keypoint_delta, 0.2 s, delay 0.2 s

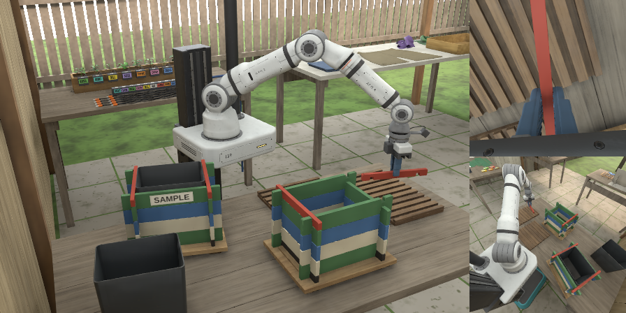R 541 722 1420, 0 100 0, 12 0 -99, 11. Base. Camera 880, -1 41 91, 100 3 0

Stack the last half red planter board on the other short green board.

R460447450508500489494500511 B500500500
